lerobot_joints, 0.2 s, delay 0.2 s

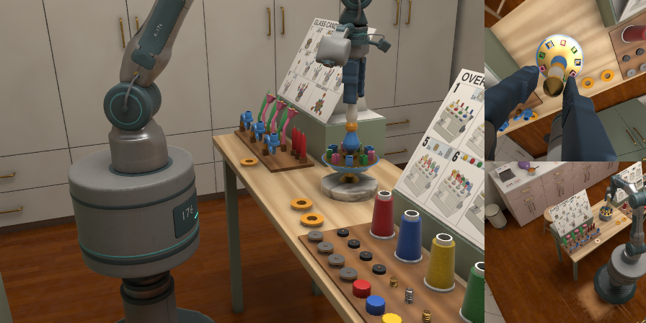R joints -13 24 88 0 69 -157, 577 125 1018, -2 0 -100, -18 -98 0, 41. Torso joints 90. Base. Camera 738 -1107 1330, -32 88 -36, 94 33 -5
{"j1.pos": -12.8, "j2.pos": 23.6, "j3.pos": 88.5, "j4.pos": 0.2, "j5.pos": 68.6, "j6.pos": -157.0, "grip.pos": 45, "t1.pos": 90.3, "forward.pos": 0.0, "left.pos": 0.0, "turn_left.pos": 0.0}

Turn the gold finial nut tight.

{"j1.pos": -13.0, "j2.pos": 23.7, "j3.pos": 88.5, "j4.pos": 0.0, "j5.pos": 68.3, "j6.pos": -163.8, "grip.pos": 1, "t1.pos": 90.4, "forward.pos": 0.0, "left.pos": 0.0, "turn_left.pos": 0.0}
